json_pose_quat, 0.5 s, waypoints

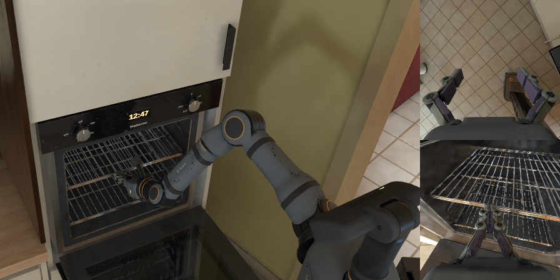R 571 -605 227, 61 -69 -39, -75 -67 0, 0. L 387 333 446, 41 15 -90, 8 -99 -13, 106. Camera 444 561 1357, -9 -77 -63, -99 2 12
{"right": {"position": [0.571, -0.605, 0.227], "rotation": [0.227, 0.761, -0.339, 0.504], "gripper": 0.000}, "left": {"position": [0.387, 0.333, 0.446], "rotation": [0.070, -0.975, -0.025, -0.211], "gripper": 0.106}}

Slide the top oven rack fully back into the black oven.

{"right": {"position": [0.569, -0.600, 0.226], "rotation": [0.226, 0.760, -0.340, 0.505], "gripper": 0.001}, "left": {"position": [0.388, 0.331, 0.446], "rotation": [0.071, -0.975, -0.025, -0.211]}}
